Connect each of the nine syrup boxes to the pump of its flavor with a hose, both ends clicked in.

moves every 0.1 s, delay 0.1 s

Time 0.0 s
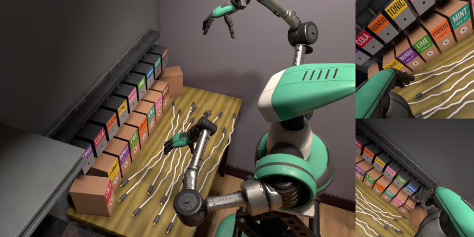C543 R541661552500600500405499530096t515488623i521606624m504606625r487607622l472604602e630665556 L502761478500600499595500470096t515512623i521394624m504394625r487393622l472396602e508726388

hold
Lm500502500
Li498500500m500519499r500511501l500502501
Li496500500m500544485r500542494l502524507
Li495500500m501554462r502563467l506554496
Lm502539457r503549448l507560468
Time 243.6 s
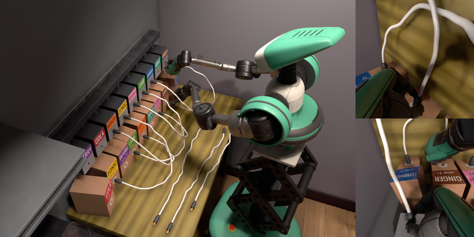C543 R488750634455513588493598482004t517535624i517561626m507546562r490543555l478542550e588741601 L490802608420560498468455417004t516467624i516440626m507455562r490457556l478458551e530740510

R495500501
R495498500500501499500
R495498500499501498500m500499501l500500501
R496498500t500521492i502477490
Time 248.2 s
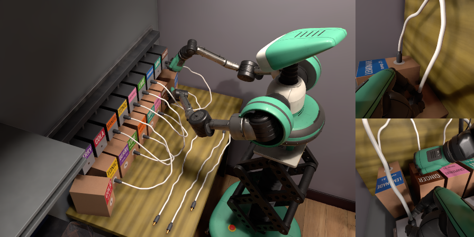C543 R491750633451536579480584449005t515531625i516559626m506544574r490540566l479539560e591743603 L482802610432570522458488410001t521463623i517438626m507455563r490457556l478458551e524742501

Rt500505500 L501501501
Rt500509497i501489496
Rt501515495i503481494m500500498r500500498l500501498
Rt500511496i502485496m500500497r500500497
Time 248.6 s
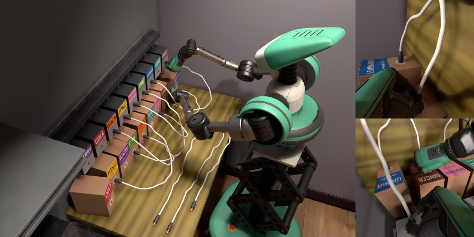C543 R490750633451536579480584449001t516534625i516557625m506544574r490540566l479539560e591743603 L482802610432570523460491409001t519463623i516438626m507455563r490457556l478458551e523744499

R497501502t500512496m500500497l501500497
R494500504501500500500t500514495i502485494m500500497r500501498l501500498
R492499505504500498500t501516495i503484494r500501498
R489499506508500497500
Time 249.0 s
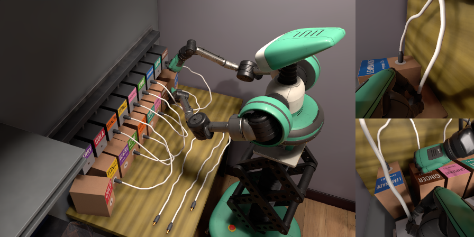C543 R490750633451536579480584449001t516534625i516555626m506544570r490540563l479539557e590743603 L482802610432570523460491409001t519463623i516438626m507455563r490457556l478458551e524744499

R488500506512500496500t501517494i503483493m500500499l500501499
R487500508515500496500t499511497i501488496
R486500509516499495500t498508498i501491497
R486499510517499495500m500500501r500500501l500499501
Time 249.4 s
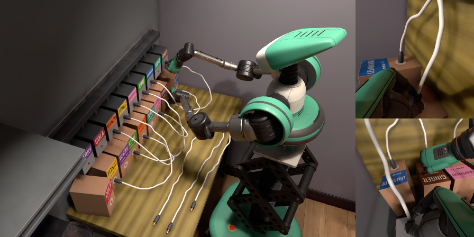C543 R489750633454528584486591462001t518533625i517555626m506544569r490541561l479540555e588741602 L483802610432569523460491409001t519463623i516438626m507455563r490457556l478458551e524744500

R486499510515499496500 L499501502
R487499510511499498500
R491499508507499499500t495508498i500493498m500500501r500500501
R497500506t495502499i499501499m500500503r500500502l501500502 Lt503463479
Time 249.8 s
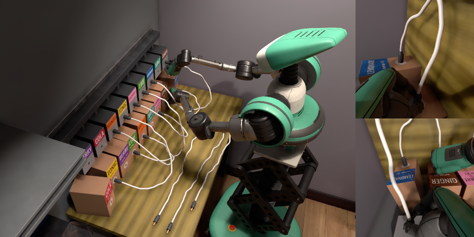C543 R489751633455516588493597478002t520533625i518555626m506544570r490541562l478539556e587740600 L483802610432569523460491409001t518463623i516438626m507455563r490457556l478458551e524744500

R499500504t495495499i498510499m500500504l500500502
R500501503t496493500i498512500r500500502l500500502
R500500499t496492500i498512500m500500502r500500502l500500502
R500499494i499506500
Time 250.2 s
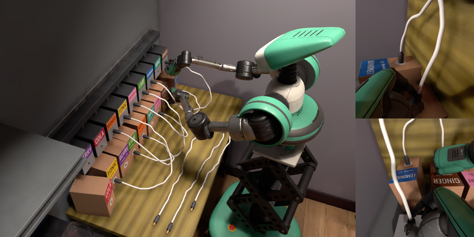C543 R489751634455513588493598482010t517529624i516564625m506544574r490541564l478539558e588741601 L483802610432570523460491409001t519463623i516438626m507455563r490457556l478458551e524744499

R499498492t499498500i499501500r500499501
Ri500499500
Rt500501500
hold
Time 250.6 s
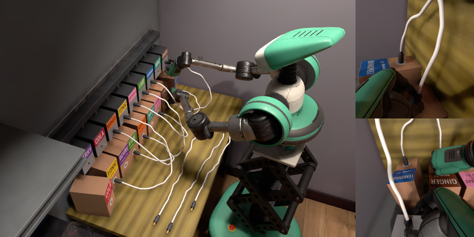C543 R489750631454513588493598482017t515524625i515569625m506544574r490540566l479539560e588741601 L483802610432570523460491409001t519463623i516438626m507455563r490457556l478458551e524744499

hold
L499500500t501480492i504525491
L500500500t500499500i500501500
Lt500501500i500499500
Lt499501499i499498499
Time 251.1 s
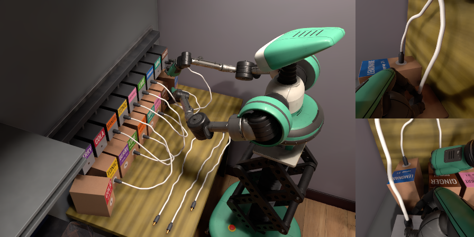C543 R489750631455513588493598482016t515525624i515569625m506544574r490540566l479539560e588741601 L483802610432569523460491409004t520465624i516437627m507455563r490457556l478458551e524744499

L501497500t499501499i499498499
L502493500t499502500i499498500
L501493500t498508501i499494500m500502503r500502503l501502502
Lt497508501i500496499m500501504r500501503l500501503
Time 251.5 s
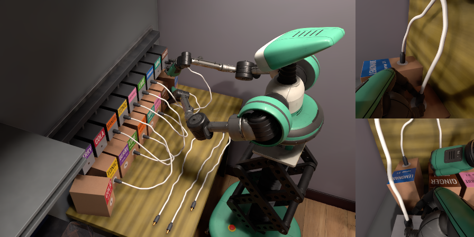C543 R489750632455513588493598482016t515525624i515569625m506544574r490540566l479539560e588741601 L483800610432569523460491409008t519467623i515434626m507455563r490457556l478458551e523744499

Lt497506501i500498499m500501507r500502506l501502505
L501499500m500500506r500500504l500501504
Lm500500503r500500502
Lt499500500i500501500m500500502r500500502l500500502
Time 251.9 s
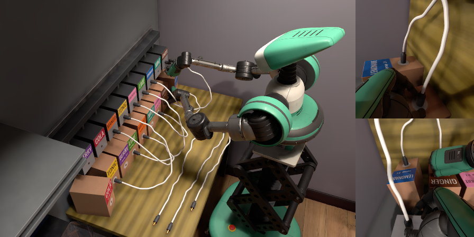C543 R489750632455513588493598482016t515525624i515569625m506544574r490540566l479539560e588741601 L483800610432570523460491409016t516475624i515431625m507457571r490459562l478460556e523744499

L500500499t499501500i499500500m500500502
L504502498501499501500r500500502l500500502
L509505497501498502500m499500502r500500502
L513507497501497502500
L513506497501497502500t500499500i501501500r500501502l501501501
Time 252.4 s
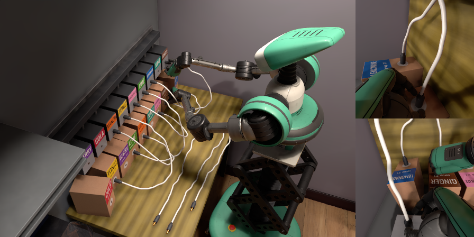C543 R489750632455513588493598482016t515525624i515569625m506544574r490540566l479539560e588741601 L485801610431569523461491408017t515476625i515431625m506457573r490459564l478460559e523745497

L510503497501498502500t500494500i501505500
hold
Lt500495500i500505500
Lt500495500i500505500
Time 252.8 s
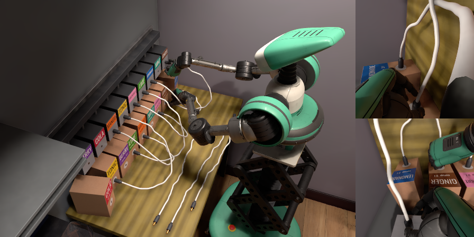C543 R489750632455513588493598482016t515525624i515569625m506544574r490540566l479539560e588741601 L489802609429567521464491407011t515471625i516434626m506457574r490460566l479461560e525749496

Lt500495500i500505500
Lt500495500i500506500
Lt500495500i501506500
Lt499500500i501506500
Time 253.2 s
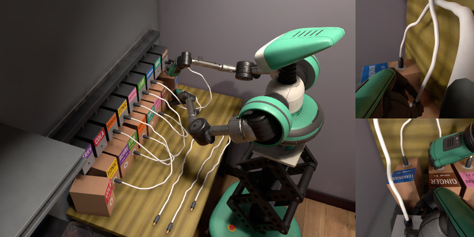C543 R489750632455513588493598482016t515525624i515569625m506544574r490540566l479539560e588741601 L488802609429567521464491407003t515466625i516440626m506457574r490460566l479461560e525749496

L500499500t500491497i501509497r500500499
Lt502479492i503519491m501500497r500500497l500500498
Lt503469486i505527485l501500497
Lt502477491i504521491m500500497r500500497
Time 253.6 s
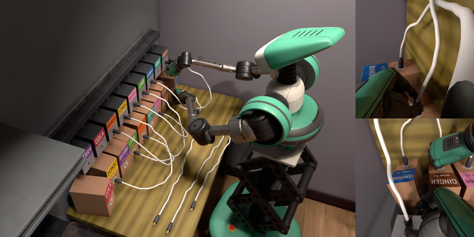C543 R489750632455513588493598482016t515525624i515569625m506544574r490540566l479539560e588741601 L488802609429567521464491407000t515464624i516444625m506457573r490460565l479461559e525749496

L498499500t501480492i503519492m500500497r500500497l501499497
L493499499499500501500m500500497r500500497
L489499500495500502500m500500497r500500497l500500498
L485499501491499504500t502476490i504524489m500500497r500500497l500500498
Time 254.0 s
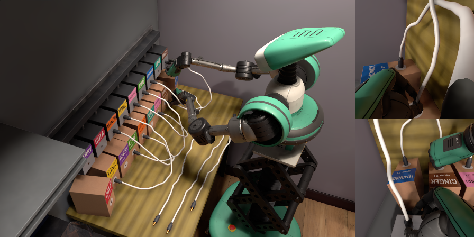C543 R489750631455513588493598482016t515525624i515569625m506544574r490540566l479539560e588741601 L488802608429567521464491407000t516463624i516443625m507456569r490460561l479460555e525749496

L483499502488499505500t502472488i505527487m500500497l500500498
L480500502486499506500t502468485i505531484m500500497r500499498l500499498
L479501502484499507500t502464481i505534480m500500497e508478528
L478501501484499508500t502461478i506536477m500499498r499499498l500499499e510476530
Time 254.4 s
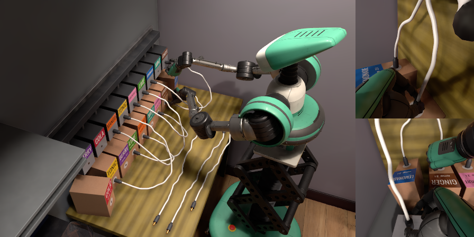C543 R490750631455513588493598482016t515525624i515569625m506544574r490540566l479539560e588741601 L488802609426566512464476410000t519464624i518445625m507456565r491460558l479460553e526744503

L478500500486499508500t502459477i507537476l500499499e512480526
L479500499490499506500i506536476
L485500498494499504500t500463481i505531481m500500501r500499500
L494499498497498503500t496482492i502513493m500501505r500500502l500501501
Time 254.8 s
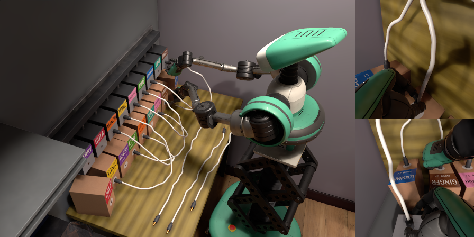C543 R490750631455513588493598482016t515525624i515569625m506544574r490540566l479539560e588741601 L488802610421562501466458416000t522465625i518446624m507456563r490459557l478459551e530738512

L499500498t494504499i498492500m500503506r500501505l501502506
L501500498t494510500i498486501m500500506l500501505
L502497500t493512500i496485501m500500506l500501503
L504493502t495510500i497489501m500499504r500500502l500500502
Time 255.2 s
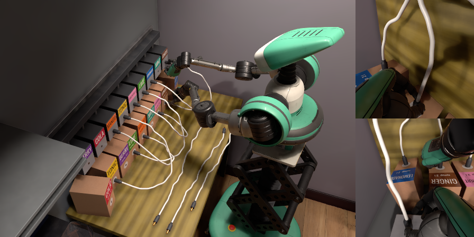C543 R488750631454513588493598482016t515525624i515569625m506544574r490540566l479539560e587741601 L487802609420560498468455417005t518468624i517439624m507458569r490460561l479461556e530738512

L504493503t499503500i499498500r500500502
L502496501t501499500m500500501r500500502l501500502
Lr500500502
Lr500500502l500500502
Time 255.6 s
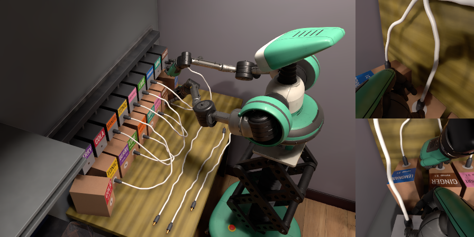C543 R489750632455513588493598482016t515525624i515569625m506544574r490540566l479539560e588741601 L489800610420560498468454417018t514476624i515430625m507457573r490460563l478461558e530737512

Li500501500r500500502l500500501
hold
Le502506499
Le506513498
L501500500e509516498
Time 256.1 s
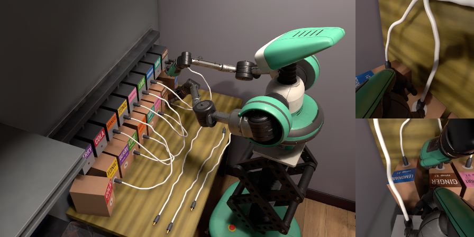C543 R489750632455513588493598482016t515525624i515569625m506544574r490540566l479539560e588741601 L489800610420560498468454417016t515475624i515431625m507457574r490460566l478461560e530738512

Le510516498
Le511515499
Le512515500
Le512513501
